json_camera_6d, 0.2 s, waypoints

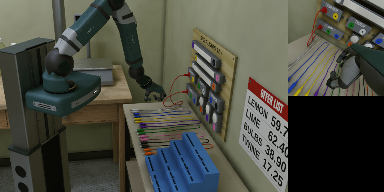R 53 28 1700, -10 76 64, 98 -4 19, 20, tips 17 23 106, 17 71 108, 6 44 74. Base. Camera 854, 2 -91 -41
{"arm": {"position": [0.053, 0.028, 1.700], "rotation": [-0.171, -0.650, 0.740, 0.980, -0.038, 0.193], "gripper": 0.020, "thumb": [0.017, 0.023, 0.106], "index": [0.017, 0.071, 0.108], "middle": [0.006, 0.044, 0.074]}, "base": [0.000, 0.000, 0.000]}

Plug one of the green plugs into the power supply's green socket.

{"arm": {"position": [0.037, 0.051, 1.679], "rotation": [-0.402, -0.481, 0.779, 0.915, -0.186, 0.358], "gripper": 0.020, "thumb": [0.016, 0.022, 0.106], "index": [0.016, 0.072, 0.108], "middle": [0.006, 0.043, 0.074]}, "base": [0.000, 0.000, 0.000]}
